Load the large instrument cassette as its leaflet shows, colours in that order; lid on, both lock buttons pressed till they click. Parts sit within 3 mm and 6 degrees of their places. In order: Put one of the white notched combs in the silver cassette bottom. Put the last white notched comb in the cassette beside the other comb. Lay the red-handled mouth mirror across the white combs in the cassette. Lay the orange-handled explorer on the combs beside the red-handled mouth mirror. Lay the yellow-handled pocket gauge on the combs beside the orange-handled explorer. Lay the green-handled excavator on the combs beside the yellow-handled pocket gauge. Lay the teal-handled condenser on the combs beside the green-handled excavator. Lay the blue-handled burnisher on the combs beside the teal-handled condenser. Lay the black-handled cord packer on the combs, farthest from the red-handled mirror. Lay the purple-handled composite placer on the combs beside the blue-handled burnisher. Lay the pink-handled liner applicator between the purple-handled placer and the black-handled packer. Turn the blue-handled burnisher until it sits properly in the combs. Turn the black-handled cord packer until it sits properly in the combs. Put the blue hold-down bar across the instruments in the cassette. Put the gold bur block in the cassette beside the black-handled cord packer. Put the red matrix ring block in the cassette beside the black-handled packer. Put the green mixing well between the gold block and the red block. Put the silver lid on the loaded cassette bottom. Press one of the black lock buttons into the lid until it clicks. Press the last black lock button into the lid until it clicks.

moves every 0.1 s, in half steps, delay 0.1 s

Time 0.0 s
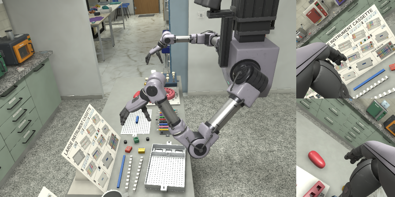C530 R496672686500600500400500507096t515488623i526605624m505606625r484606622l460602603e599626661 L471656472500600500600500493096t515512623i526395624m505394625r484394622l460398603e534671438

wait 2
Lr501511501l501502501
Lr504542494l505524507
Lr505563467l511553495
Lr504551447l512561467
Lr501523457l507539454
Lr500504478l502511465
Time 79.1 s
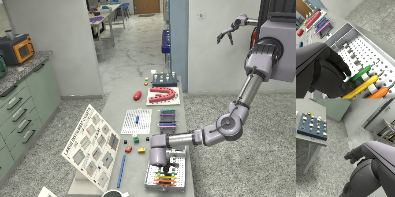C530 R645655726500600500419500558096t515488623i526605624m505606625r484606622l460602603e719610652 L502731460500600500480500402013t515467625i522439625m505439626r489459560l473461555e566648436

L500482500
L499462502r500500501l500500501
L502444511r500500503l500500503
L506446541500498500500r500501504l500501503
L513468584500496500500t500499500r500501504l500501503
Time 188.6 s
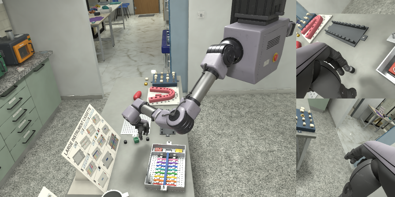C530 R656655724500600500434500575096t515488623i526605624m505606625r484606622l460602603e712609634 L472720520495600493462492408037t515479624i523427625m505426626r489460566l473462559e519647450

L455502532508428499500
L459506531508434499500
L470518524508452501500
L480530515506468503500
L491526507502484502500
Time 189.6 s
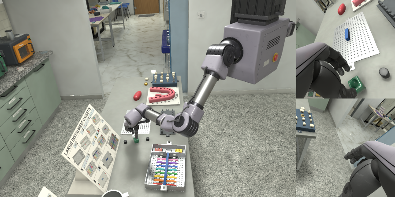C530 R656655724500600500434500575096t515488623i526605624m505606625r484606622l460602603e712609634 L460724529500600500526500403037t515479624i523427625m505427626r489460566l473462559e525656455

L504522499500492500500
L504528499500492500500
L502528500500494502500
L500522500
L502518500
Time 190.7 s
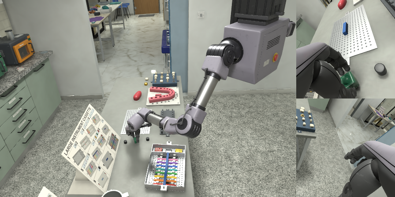C530 R656655724500600500434500575096t515488623i526605624m505606625r484606622l460602603e712609634 L461732529500600500531500405037t515479624i523427625m505427625r489460566l473462559e529661459

Lt500497500i500504500m500504500
Lt500497500i500504500m500504500
Li500504500m500501500
Lt500502500i500504500
L500502500t500497500i500501500m500502500
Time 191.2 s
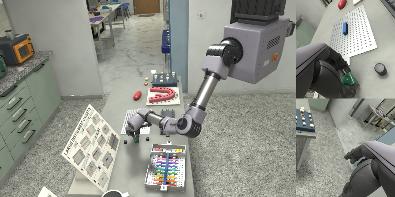C530 R656655724500600500434500575096t515488623i526605624m505606625r484606622l460602603e712609634 L461732529500600500531500405028t515476624i522433625m505433625r489460566l473462559e529661459

Lt500492498i500502499m500504498r500499498l500500498
Lt501490498r500500497
Lt501490498i500503499m500505498l500500497
Lt501492499m500505499r500500497
Li500504499r500500497l500500498
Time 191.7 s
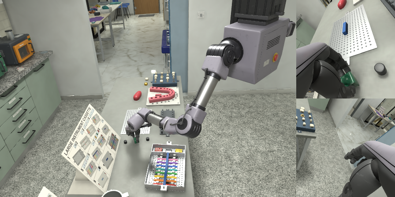C530 R656655724500600500434500575096t515488623i526605624m505606625r484606622l460602603e712610634 L461732529500600500531500405026t515474624i522433625m505433625r489460563l473462557e529661459

Ll500500498
Lt500492498r500500497l500500498
L500492500
L500478500r500499497l500499498
L500456498
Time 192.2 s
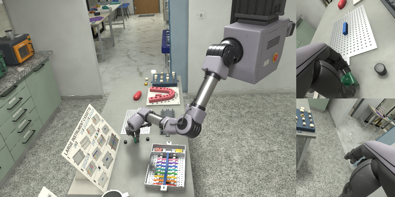C530 R656655724500600500434500575096t515488623i526605624m505606625r484606622l460602603e712610634 L461731529500600500531500405026t515475624i522433625m505434625r489460559l473462554e529661459

L503432496500496500500
L523432483500482500500r500499499l500499498
L555456465498462498500
L583480453500448498500
L594492450502442500500
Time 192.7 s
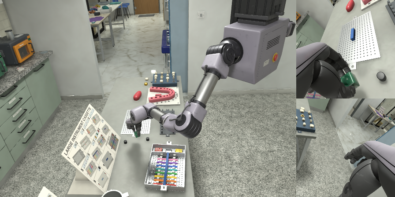C530 R656655724500600500434500575096t515488623i526605624m505606625r484606622l460602603e712609634 L465718525500600499543499410026t515475624i522433625m505434625r488458557l472461552e527649444

L598498449502438500500
L602502445502434500500
L603502439502430500500
L603502437500430500500
L599504439500432500500
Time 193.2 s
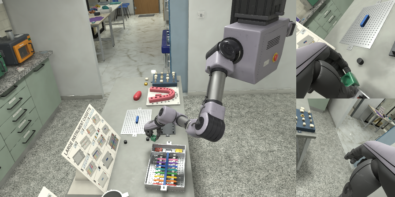C530 R656655724500600500434500575096t515488623i526605624m505606625r484606622l460602603e712609634 L491717511500600500585500448026t515475624i522433625m505434625r488458556l472460551e548643429

L579518452500446500500
L549534468498466500500
L520530487498484500500
hold
hold
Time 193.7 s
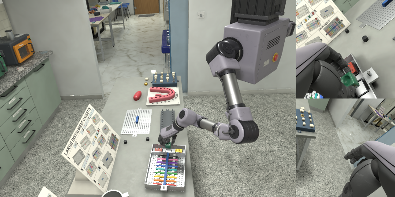C530 R656655724500600500434500575096t515488623i526605624m505606625r484606622l460602603e712609634 L508721501500600500599500485026t515475624i522433625m505434625r488458556l472460551e579652433

hold
L500512500497502495500
L500522502491502493500
L499528504487500490500
L499526504484500488500
